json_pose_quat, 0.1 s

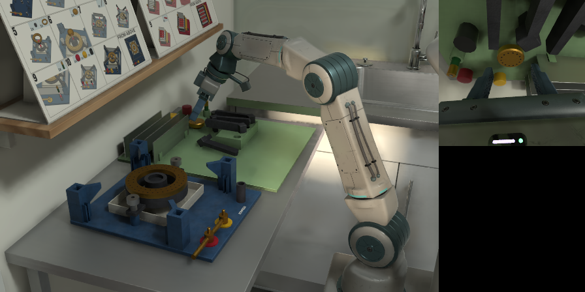R 604 -231 57, 46 9 -88, -18 98 0, 60. Base. Camera 58 1060 623, 31 -84 -43, -94 -34 -1
{"arm": {"position": [0.604, -0.231, 0.057], "rotation": [0.241, -0.089, 0.966, 0.025], "gripper": 0.060}, "base": [0.000, 0.000, 0.000]}

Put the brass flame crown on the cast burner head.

{"arm": {"position": [0.604, -0.231, 0.043], "rotation": [0.243, -0.090, 0.966, 0.021]}}
